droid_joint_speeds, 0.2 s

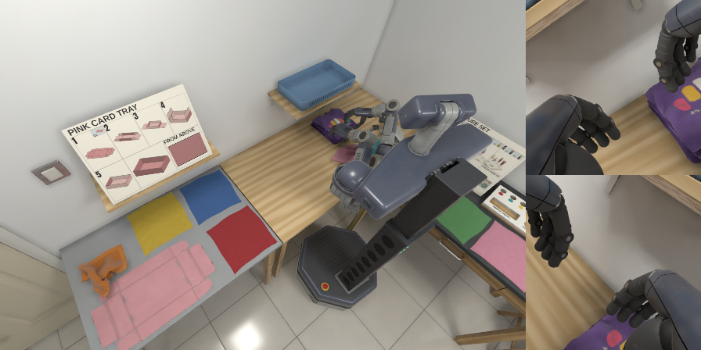R joints 10 27 31 99 -138 104 127, 490 -276 176, 18 28 -94, 81 51 31, 46, tips 14 16 125, 21 77 126, 4 78 126, -13 78 122, -28 80 109. L joints -76 33 23 88 128 76 -129, 451 -159 177, 31 -12 -94, -95 -7 -30, 46, tips 15 -16 124, 21 -77 125, 4 -78 125, -13 -78 122, -27 -81 110. Torso joints 582. Base. Camera -188 747 1225, 49 -32 -81, -52 -85 2

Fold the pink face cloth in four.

[-0.07, -0.32, 0.16, 0.30, 0.16, -0.42, -0.03, 0.52, 0.000, 0.000, 0.000, 0.000, 0.000, 0.000, 0.000, 0.000, 0.000, 0.000, 0.000, 0.000, 0.000, 0.000, 0.000, -0.05, -0.52, -0.06, 0.43, 0.15, -0.42, -0.01, 0.51, -0.001, 0.006, 0.000, 0.000, -0.006, 0.000, 0.000, 0.000, 0.000, 0.000, -0.006, 0.000, 0.000, 0.000, 0.000, 0.000, 0.000, 0.000, 0.00]
